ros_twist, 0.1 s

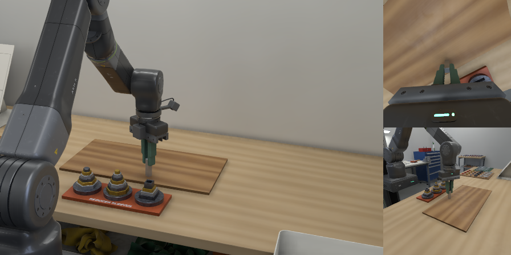R 618 -35 858, 0 0 -100, -48 -88 0, 12. Base. Camera -599 -496 1476, 90 25 -37, 28 -96 3

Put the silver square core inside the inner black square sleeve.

twist: {linear: {x: -0.029, y: -0.009, z: 0.049}, angular: {x: -0.01, y: 0.01, z: 0.13}}
gripper: {position: 0.000}
cmd_vel: {linear: {x: 0.000, y: 0.000}, angular: {z: 0.00}}
